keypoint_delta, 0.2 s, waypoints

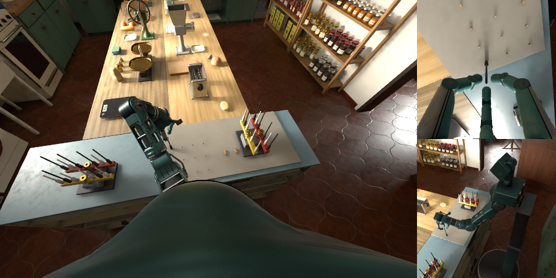R -207 619 413, 1 100 0, -68 0 -74, 20, tips 0 -18 152, 16 9 152, -16 9 153. Base. Camera 774, 0 85 53, 100 0 0

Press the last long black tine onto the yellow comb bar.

R501518500497501497503501504t500501500i500500500m501500500 B500500500
